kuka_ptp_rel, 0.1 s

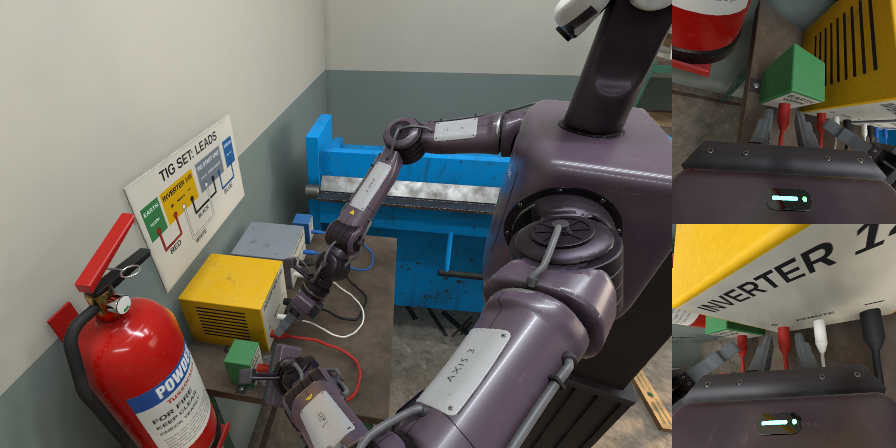R joints 80 5 -124 77 -13 -20 -30, 541 154 54, 46 51 -73, 23 -86 -45, 31. L joints 69 69 -118 106 6 -20 -52, 512 267 54, 68 -28 -68, 21 -81 54, 31. Torso joints 776. Base. Camera 182 605 756, 34 -75 -57, -91 -41 -1

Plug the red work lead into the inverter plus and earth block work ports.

R: PTP_REL {A1 2.29, A2 2.43, A3 0.01, A4 4.92, A5 -0.76, A6 -1.48, A7 0.94}
L: PTP_REL {A1 1.00, A2 3.90, A3 0.17, A4 3.77, A5 -1.27, A6 -0.12, A7 -1.13}
SET_base({forward -0.1, left 0.3, turn_left -0.02})
